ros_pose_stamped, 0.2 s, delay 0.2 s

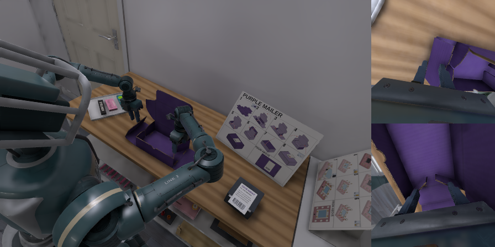R 520 -76 81, 1 0 -100, 99 12 1, 71. L 491 215 86, 3 -17 -99, 15 -97 17, 30. Base. Camera 3 -446 821, 61 41 -68, 64 -76 10
right_pose: {position: {x: 0.5198, y: -0.0761, z: 0.0809}, orientation: {x: 0.664, y: 0.748, z: 0.001, w: 0.003}}
right_gripper: {position: 0.0712}
left_pose: {position: {x: 0.4908, y: 0.2152, z: 0.0861}, orientation: {x: 0.993, y: 0.076, z: 0.010, w: 0.085}}
left_gripper: {position: 0.0298}
base: {forward: 0.0000, left: 0.0000, turn_left: 0.000}

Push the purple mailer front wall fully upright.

right_pose: {position: {x: 0.5191, y: -0.0748, z: 0.0718}, orientation: {x: 0.664, y: 0.747, z: 0.002, w: -0.001}}
right_gripper: {position: 0.0703}
left_pose: {position: {x: 0.4982, y: 0.1783, z: 0.0951}, orientation: {x: 0.993, y: 0.076, z: 0.006, w: 0.086}}
left_gripper: {position: 0.0499}
base: {forward: 0.0001, left: 0.0000, turn_left: 0.000}
